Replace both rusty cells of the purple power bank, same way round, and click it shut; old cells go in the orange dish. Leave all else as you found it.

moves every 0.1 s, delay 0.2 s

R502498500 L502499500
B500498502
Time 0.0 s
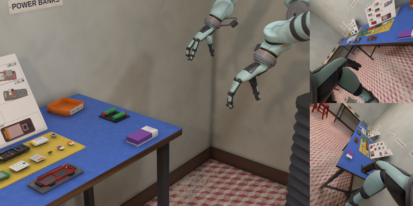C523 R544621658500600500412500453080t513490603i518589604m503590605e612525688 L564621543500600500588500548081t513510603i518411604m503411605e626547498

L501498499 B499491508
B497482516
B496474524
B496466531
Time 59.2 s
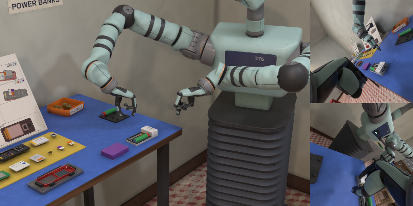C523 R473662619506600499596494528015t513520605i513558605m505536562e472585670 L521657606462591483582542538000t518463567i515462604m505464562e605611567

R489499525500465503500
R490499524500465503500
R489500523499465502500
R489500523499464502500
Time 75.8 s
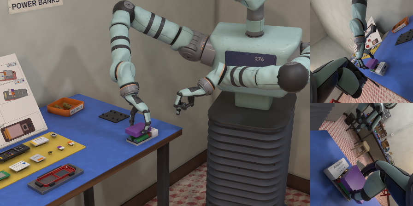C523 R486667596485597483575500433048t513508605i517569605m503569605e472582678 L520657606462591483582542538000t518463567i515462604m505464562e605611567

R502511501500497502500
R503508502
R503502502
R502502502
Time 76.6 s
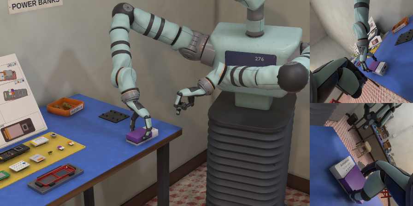C523 R486673597484597483576501435048t513508605i517569605m503569605e471584675 L520657606462591483582542538000t518463567i515462604m505464562e605611567

R501506501
R501508501
R500508501
hold
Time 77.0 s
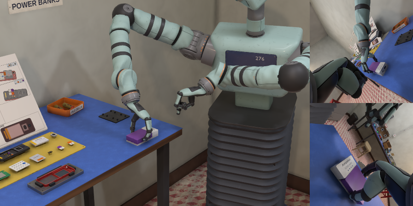C523 R487674597484597482576501435048t512506604i516567605m503568605e471585674 L521657606462591482582542538000t518463567i515462604m505464562e605611567

hold
R500504502
R500500502
R500497501
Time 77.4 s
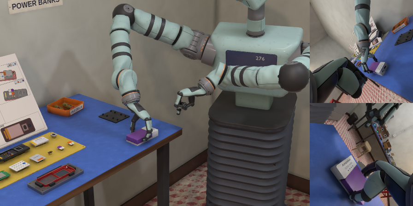C523 R487674597484597482576501435048t512507604i516567605m503568605e471585674 L521657606462591483582542538000t518463567i515462604m505464562e605611567

R500495502
R501494502
R502493501
hold
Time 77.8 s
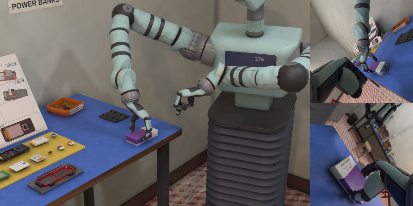C523 R486673597484597483576501435048t512507604i517567605m503568605e471584675 L520657606462591483582542538000t518463567i515462604m505464562e605611567

hold
hold
hold
hold
hold
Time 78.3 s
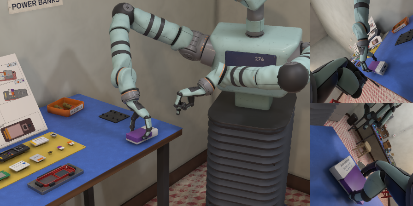C523 R486673597484597483576501435048t512507604i517568605m503568605e471584675 L520657606462591483582542538000t518463567i515462604m505464562e605611567

R502497502
hold
R501497501
hold
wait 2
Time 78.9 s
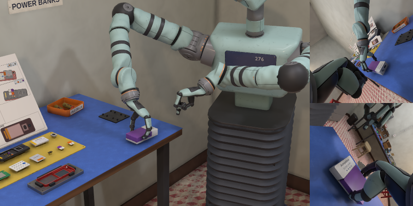C523 R486672597484597483576501435048t512507604i517568605m503568605e471584675 L520657606462591483582542538000t518463567i515462604m505464562e605611567

R502499501
R502501501
hold
R501499501t501529495i500482497m501491498
Rt500510500i500494500m500497500
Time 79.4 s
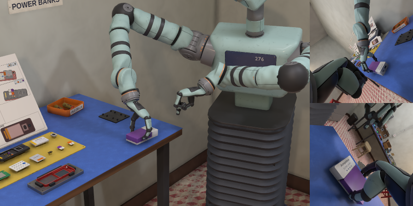C523 R486673597484597483576501435048t512507604i517568605m503568605e471584675 L520657606462591483582542538000t518463567i515462604m505464562e605611567

Rt500499500i500501500m500501500
Rt500499500i500501500
Rt500499500i500502500m500502500
Rt500499500i500502500m500502500
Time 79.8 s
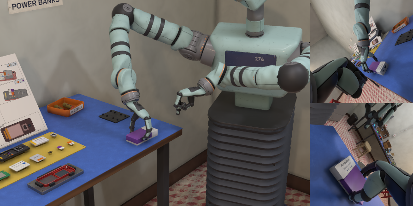C523 R486674597484597483576501435053t512504604i517569605m503569605e471584675 L520657606462591483582542538000t518463567i515462604m505464562e605611567

Rt500495500i500505500m500506500
Rt500493500i500509500m500509500
Rt500496500i500507500m500507500
Rt500499500
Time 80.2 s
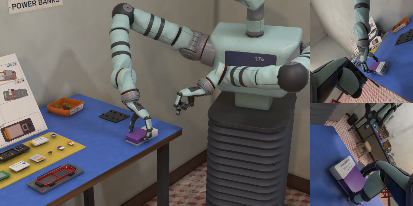C523 R486673597484597483576501435063t512499604i517575605m503575605e471584675 L520657606462591483582542538000t518463567i515462604m505464562e605611567

R502497501t500502500
R502488501
R501479501t500498500i500504500m500503500e501495509
R499472503t500492499i501509499m500509500e501495514
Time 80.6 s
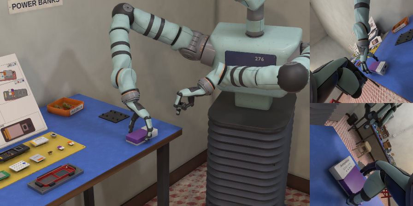C523 R486672597484597483576501435067t512499604i517578605m503579605e472583676 L520657606462591483582542538000t518463567i515462604m505464562e605611567

R495469507t500491499i501510499m500510500e501496519
R489468513e498504527
R483468517e495514534
R484474517e497511527
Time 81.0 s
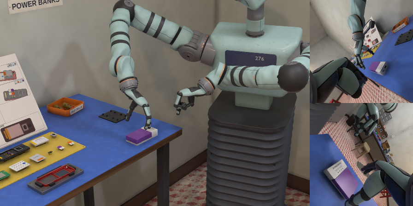C523 R483659600484597482576501435080t512490603i518589604m503588605e471583686 L521657606462591483582542538000t518463567i515462604m505464562e605611568

R488480515e504496514
R489481515e510484508
R490482514
R491484512
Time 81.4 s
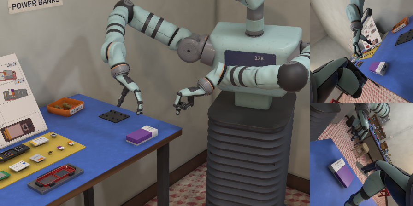C523 R476649606484597482576501435080t512490603i518589604m503589605e473582695 L520657606462591483582542538000t518463567i515462604m505464562e605611567

R494490508
R498495504
hold
hold
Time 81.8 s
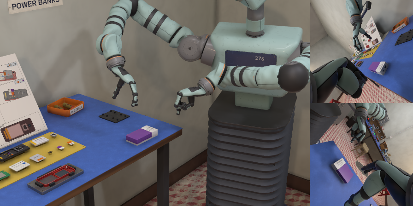C523 R473646609484597483576501435080t512490603i518589604m503589605e476578696 L520657606462591483582542538000t518463567i515462604m505464562e605611567

hold
hold
hold
hold
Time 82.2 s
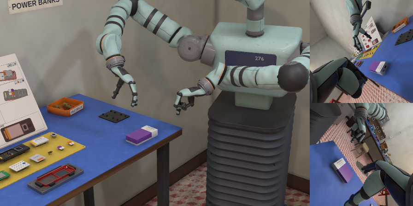C523 R473646609484597483576501435080t512490603i518589604m503589605e476578696 L521657606462591483582542538000t518463567i515462604m505464562e605611567

hold
hold
hold
